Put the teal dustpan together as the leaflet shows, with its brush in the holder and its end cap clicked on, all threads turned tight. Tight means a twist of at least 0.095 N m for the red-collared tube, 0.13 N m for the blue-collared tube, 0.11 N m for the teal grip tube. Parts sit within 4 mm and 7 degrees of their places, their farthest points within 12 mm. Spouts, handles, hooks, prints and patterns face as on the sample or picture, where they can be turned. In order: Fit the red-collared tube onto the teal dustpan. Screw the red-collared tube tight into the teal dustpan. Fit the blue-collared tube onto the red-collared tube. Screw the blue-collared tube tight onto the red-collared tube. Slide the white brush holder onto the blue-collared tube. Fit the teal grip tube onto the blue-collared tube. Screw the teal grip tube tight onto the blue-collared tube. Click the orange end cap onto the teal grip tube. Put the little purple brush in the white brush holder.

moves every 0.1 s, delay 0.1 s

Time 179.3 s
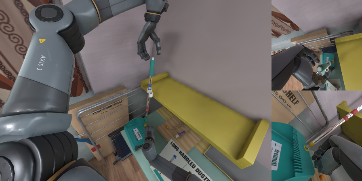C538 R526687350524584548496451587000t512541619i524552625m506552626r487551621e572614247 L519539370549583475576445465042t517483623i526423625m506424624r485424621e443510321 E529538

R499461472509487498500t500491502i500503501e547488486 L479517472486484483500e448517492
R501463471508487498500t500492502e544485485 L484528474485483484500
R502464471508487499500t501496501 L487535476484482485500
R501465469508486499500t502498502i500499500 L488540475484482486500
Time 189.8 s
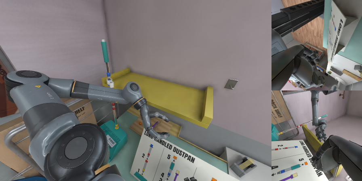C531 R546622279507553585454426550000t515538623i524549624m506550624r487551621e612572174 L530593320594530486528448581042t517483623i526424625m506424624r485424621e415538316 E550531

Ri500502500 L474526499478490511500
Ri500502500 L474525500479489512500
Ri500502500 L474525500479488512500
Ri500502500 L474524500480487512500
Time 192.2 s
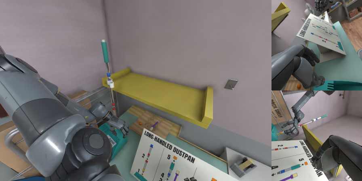C531 R546622279507553585454426550000t515538623i524549624m506550624r487551621e612572174 L474639346504600498401504512042t517483623i526424625m506424624r485424621e417524309 E550531

Ri500502500 L498499516503478514500
Ri500502500 L501498517505478513500
Ri500502500 L503499519507477512500
Ri500502500 L505501520509477510500
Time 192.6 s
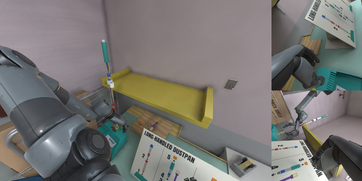C531 R546622279507552585454426550000t515538623i524549624m506550624r487551621e612572174 L474639354483599503404484478042t517483623i526424625m506424624r485424621e420520310 E550531

Ri500502500 L508504522511477507500
Ri500502500 L511507524512477505500e510506518
Ri500502500 L514512527512477503500e510516525
Ri500502500 L517517530512477501500
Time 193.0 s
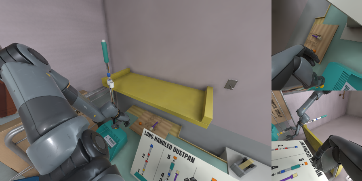C531 R546622279507552585454426550000t515538623i524549624m506550624r487551621e612572174 L478642365473596511419483443042t517483623i526424625m506424624r485424621e425522318 E550531

Ri500502500 L521520532511477500500
Ri500502500 L525522533508478498500
Ri500502500 L529523533505479495500
Ri500502500 L532523532503480492500
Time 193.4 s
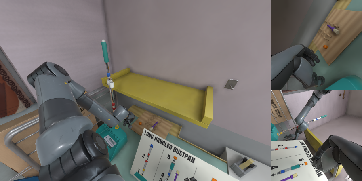C531 R546622279507553585454426550000t515538623i524549624m506550624r487551621e612572174 L488651379472595512443494418042t517483623i526424625m506424624r485424621e427540331 E550531

Ri500502500 L533523531502481490500
Ri500502500 L535522529501482487500
Ri500502500 L534520526500484485500
Ri500502500 L530518523500486485500
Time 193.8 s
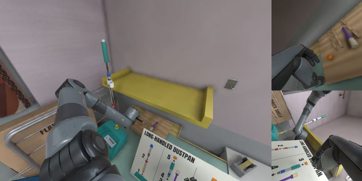C531 R546622279507553585454426550000t515538623i524549624m506550624r487551621e612572174 L503661392487599507468502405042t517483623i526424625m506424624r485424621e434558338 E550531

Ri500502500 L525514519500488487500
Ri500502500 L519511513500492490500
Ri500502500 L512506508500496494500
Ri500502500
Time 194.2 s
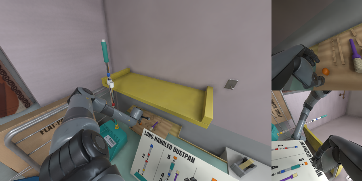C531 R546622279507553585454426550000t515538623i524549624m506550624r487551621e612572174 L511665398500600505481505402042t517483623i526424625m506424624r485424621e438566340 E550531

Ri500502500 L501500501
Ri500502500
Ri500502500
Ri500502500 L500504500500499500500
Ri500502500 L500510501
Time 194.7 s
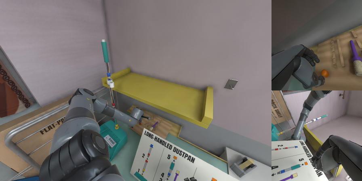C531 R546622279507553585454426550000t515538623i524549624m506550624r487551621e612572174 L512666398501600505482506402042t517483623i526424625m506424624r485424621e439568340 E550531

Ri500502500 L500516501
Ri500502500 L500521502
Ri500502500 L500521501
Ri500502500 L500517500e507510501
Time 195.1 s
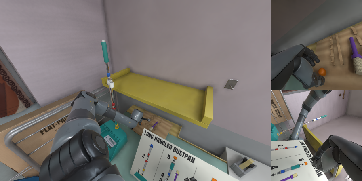C531 R546622279507553585454426550000t515538623i524549624m506550624r487551621e612572174 L512673399501600505482505402042t517483623i526424625m506424624r485424621e441574340 E550531

Ri500502500 L500510500
Ri500502500 L501504500
Ri500502500
Ri500502500
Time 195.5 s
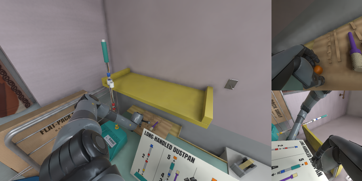C531 R546622279507553585454426550000t515538623i524549624m506550624r487551621e612572174 L512677399501600505482505402042t517483623i526424625m506424624r485424621e442576340 E550531

Ri500502500
Ri500502500
Ri500502500 L500499500
Ri500502500
Ri500502500 L500499501
Ri500502500
Ri500502500
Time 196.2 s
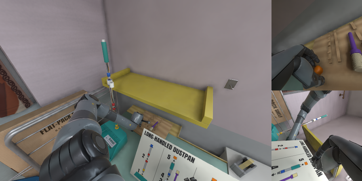C531 R546622279507553585454426550000t515538623i524549624m506550624r487551621e612572174 L512677399501600505482505402042t517483623i526424625m506424624r485424621e442575340 E550531

Ri500502500
Ri500502500 Lt500497500i500503500m500502500r500503500
Ri500502500 L500500499500501500500t500495500i500505500m500504500r500505500
Ri500502500 Li500505500m500504500r500505500
Ri500502500 Lt499496500i500505500m500504500r500505500
Ri500502500 L499499500500499500500t499497500i500505500m500504500r500505500
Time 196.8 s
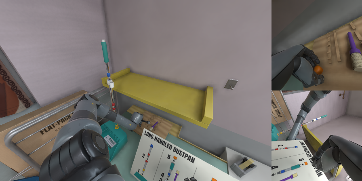C531 R546622279507553585454426550000t515538623i524549624m506550624r487551621e612572174 L512677399501600505482505402032t517478623i526429625m506429624r485430621e442575340 E550531

Ri500502500 Lt500497500i500505500m500504500r500505500
Ri500502500 L500500500t500497500i500505500m500504500r500505500
Ri500502500 Lt500496500i500505500m500504500r500505500
Ri500502500 Lt500496500i500505500m500504500r500505500
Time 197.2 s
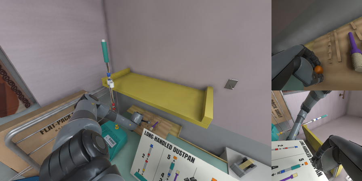C531 R546622279507553585454426550000t515538623i524549624m506550624r487551621e612572174 L512677399501600505482505402023t517474623i525435625m506434624r486436621e442575340 E550531

Ri500502500 Lt500496500i499505500m500504500r500505500
Ri500502500 Lt500499500m500504500r500505500
Ri500502500 Lt500501500i500500499m500504500r500505500
Ri500502500 Lm500502500r500505500
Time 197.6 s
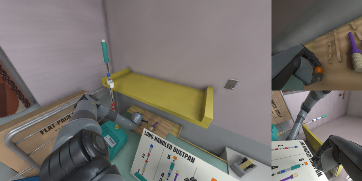C531 R546622279507553585454426550000t515538623i524549624m506550624r487551621e612572174 L512677399501600505482505402019t516474624i525438625m506438624r486442621e442575340 E550531

Ri500502500 L500500502t501489497i499507498r500502500
Ri500502500 L501500503t502480494i499512497m500502498
Ri500502500 Lt502482495i499510497
Ri500502500 Lt502482495i499511496m500505498
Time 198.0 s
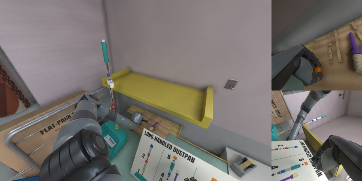C531 R546622279507553585454426550000t515538623i524549624m506550624r487551621e612572174 L512677400501600505482505402016t516471623i525439625m506437624r487444621e443576340 E550531

Ri500502500 L500498500t503483495i499512496
Ri500502500 L499496500t503482495
Ri500502500 L499488500t504482495
Ri500502500 L500481500t504481495i499513496m500506498
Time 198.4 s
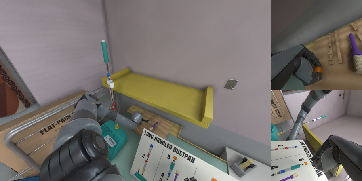C531 R546622279507553585454426550000t515538623i524549624m506550624r487551621e612572174 L512674400501600505483505402015t516470623i525439625m506437624r487444621e442574340 E550531

Ri500502500 L501479499t504481494
Ri500502500 L500481499i499514495
Ri500502500 L500488500t503480494
Ri500502500 Lt503480493m500506497
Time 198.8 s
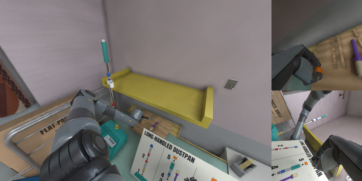C531 R546622279507552585454426550000t515538623i524549624m506550624r487551621e612572174 L512667400501600505482506402015t516470623i525439625m506438624r487444621e440569341 E550531

Ri500502500 Lt504479493i499514495
Ri500502500 Li499515494m500507497
Ri500502500 L499500499t504478492
Ri500502500 L495498492498500500500t504477492
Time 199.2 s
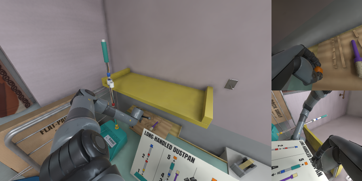C531 R546622279507553585454426550000t515538623i524549624m506550624r487551621e612572174 L512667400501600505482505402015t516470623i525440625m506438624r487444621e440569340 E550531

Ri500502500 L490496484496499500500i499515494
Ri500502500 L484494475492499500500i499516494
Ri500502500 L478493468489499500500t504476492
Ri500502500 L475491463488499500500
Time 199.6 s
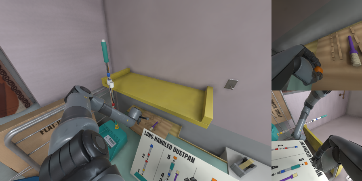C531 R546622279507553585454426550000t515538623i524549624m506550624r487551621e612572174 L505665389501600495484495401015t516470623i525440625m506438624r487444621e434560338 E550531

Ri500502500 L473489461486499501500
Ri500502500 L473487460485499502500
Ri500502500 L473485461484500503500
Ri500502500 L475482462484500504500
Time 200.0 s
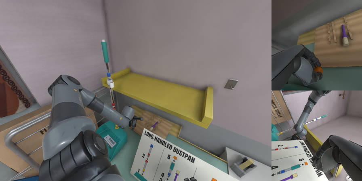C531 R546622279507552585454426550000t515538623i524549624m506550624r487551621e612572174 L493659371499597474485474405015t516470623i525439625m506438624r487444621e429545333 E550531

Ri500502500 L477479463484499505500
Ri500502500 L479475464483500506500
Ri500502500 L482470467482501507500
Ri500502500 L487464471483501509500
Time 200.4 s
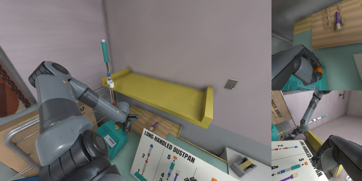C531 R546622279507552585454426550000t515538623i524549624m506550624r487551621e612572174 L484648355491587452489451414015t516470623i525439625m506438624r487444621e427531326 E550531

Ri500502500 L491460474484502510500
Ri500502500 L495456478485503510500t505476491e495488487
Ri500502500 L499452483486503509500e494492489
Ri500502500 L502450488488504508500e496495492
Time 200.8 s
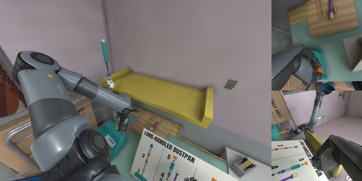C531 R546622279507553585454426550000t515538623i524549624m506550624r487551621e612572174 L481629345479573435495433426015t516470623i525439625m506438624r487444621e425524320 E550531

Ri500502500 L503450491489504507500
Ri500502500 L503449495491504505500
Ri500502500 L503449498494505503500
Ri500502500 L503448500497505501500
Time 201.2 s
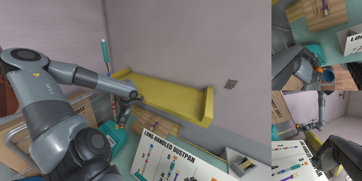C531 R546622279507553585454426550000t515538623i524549624m506550624r487551621e612572174 L481607342469564429496425434015t516470623i525439625m506438624r487444621e423522316 E550531

Ri500502500 L503447501499505499500
Ri500502500 L504447504502505498500
Ri500502500 L505448506504506496500t505477492i499517493
Ri500502500 L506448509506506494500
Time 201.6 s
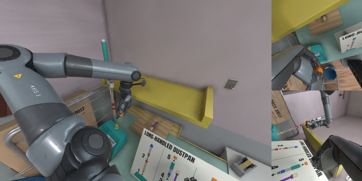C531 R546622279507552585454426550000t515538623i524549624m506550624r487551621e612572174 L483584344466567434488427432015t516470623i525439625m506438624r487444621e420519310 E550531

Ri500502500 L506449510507506493500
Ri500502500 L505450511509506493500e494503495
Ri500502500 L504450512510506492500e495504497
Ri500502500 L502450513511505492500e496503497
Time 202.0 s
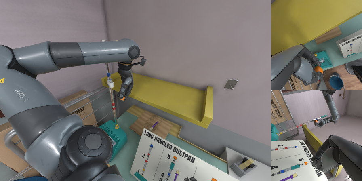C531 R546622279507552585454426550000t515538623i524549624m506550624r487551621e612572174 L485562349469579447474440425015t517470623i525439625m506438624r487444621e418520307 E550531

Ri500502500 L499451514511505491500
Ri500502500 L498451516511505491500
Rt501504499i500502500 L496452517512504491500
Ri500502500 L494452517512504491500
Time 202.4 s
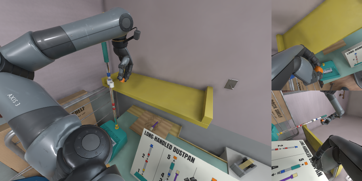C531 R546622279507552585454426550000t515538623i524549624m506550624r487551621e612572174 L485541357477591464461458418015t517470623i525439625m506438624r487444621e417521307 E550531

Ri500502500 L492451517512504491500
Ri500502500 L490451517512504490500
Ri500502500 L489451517512505490500
Ri500502500 L486452517511505491500
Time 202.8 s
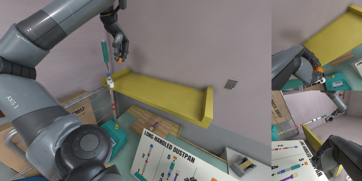C531 R546622279507552585454426550000t515538623i524549624m506550624r487551621e612572174 L481520365490598483451480415015t517470623i525439625m506438624r487444621e417522309 E550531

Ri500502500 L483452516511504491500
Ri500502500 L478456515511504491500
Ri500502500 L472461513510504491500
Ri500502500 L467472508507503493500
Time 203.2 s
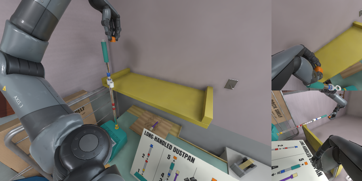C531 R546622279507553585454426550000t515538623i524549624m506550624r487551621e611572174 L472500372503600499444501417015t517470623i525439625m506438624r487444621e419523313 E550531

Ri500502500 L467485504505503495500
Ri500502500 L477500502
Ri500502500 L489511502
Ri500502500 L497511501
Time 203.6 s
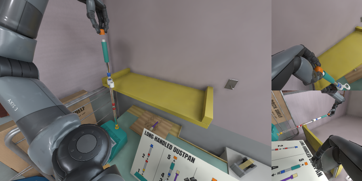C531 R546622279507552585454426550000t515538623i524549624m506550624r487551621e612572174 L462499374508600503442507419015t517470623i525439625m506438624r487444621e416524308 E550531

Ri500502500
Ri500502500
Ri500502500
Ri500502500 L501500501
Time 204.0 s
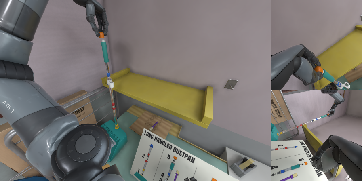C531 R546622279507553585454426550000t515538623i524549624m506550624r487551621e611572174 L462500374507600503442507419015t517470623i525439625m506438624r487444621e415524307 E550531

Ri500502500 L502500503498500500500
Rt500503499i500502500 L503501505496500500500
Ri500502500 L503504504496500500500
L502505502
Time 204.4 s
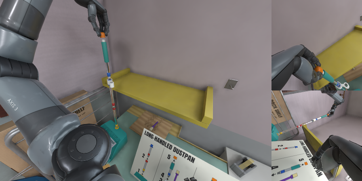C531 R546622279507553585454426550000t515538623i524549624m506550624r487551621e612572174 L463500375508600499442503419015t517470623i525439625m506438624r487444621e417524310 E550531

Rt501503499
Ri500502500
Ri500502500
Ri500502500 L500500500
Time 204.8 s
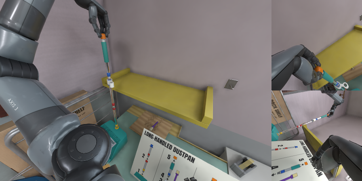C531 R546622279507552585454426550000t515538623i524548624m506550624r487551621e612572174 L463501375508600499442503419015t517470623i525439625m506438624r487444621e417524310 E550531

hold
hold
L500501500
L499502499
